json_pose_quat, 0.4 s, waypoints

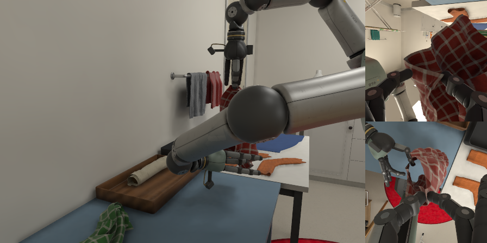R 519 -25 408, 0 -1 -100, 34 -94 1, 0, tips 0 -9 145, 23 85 142, 0 8 146, -23 87 142. L 483 45 166, -52 -85 -12, 85 -52 -1, 40, tips 0 30 145, 23 -103 129, 0 -28 147, -23 -101 130. Camera 283 869 448, 43 -88 -19, -90 -44 0
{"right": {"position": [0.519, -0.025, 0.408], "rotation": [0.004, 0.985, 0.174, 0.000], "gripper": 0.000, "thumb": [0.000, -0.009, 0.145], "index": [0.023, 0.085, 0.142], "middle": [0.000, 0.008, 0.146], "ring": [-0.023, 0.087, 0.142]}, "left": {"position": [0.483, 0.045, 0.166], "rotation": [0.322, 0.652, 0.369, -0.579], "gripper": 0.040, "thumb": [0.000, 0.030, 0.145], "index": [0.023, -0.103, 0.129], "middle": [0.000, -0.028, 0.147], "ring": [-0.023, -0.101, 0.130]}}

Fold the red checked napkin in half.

{"right": {"thumb": [0.000, 0.003, 0.140], "index": [0.023, 0.089, 0.140], "middle": [0.000, -0.009, 0.138], "ring": [-0.023, 0.089, 0.140]}, "left": {"position": [0.485, 0.042, 0.166], "gripper": 0.026, "thumb": [0.000, 0.022, 0.145], "index": [0.023, -0.104, 0.129], "middle": [0.000, -0.020, 0.147], "ring": [-0.023, -0.103, 0.129]}}
